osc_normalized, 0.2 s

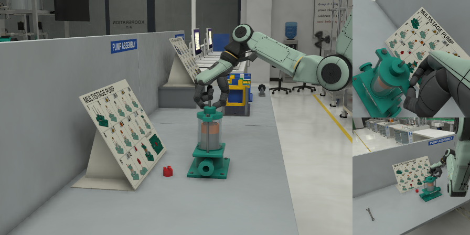R 585 -215 182, 0 0 -100, 91 41 0, 0, tips 22 41 129, 24 68 131, 8 52 82, -13 49 73. Base. Camera 437 1217 448, 18 -96 -20, -98 -18 -1

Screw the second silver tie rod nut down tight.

[0.002, -0.001, 0.001, -0.001, -0.001, -0.021, 1.00, 0.006, 0.006, -0.005, 0.005, -0.006, -0.005, 0.000, 0.000, -0.009, 0.000, 0.006, -0.009, 0.000, 0.000, 0.000]
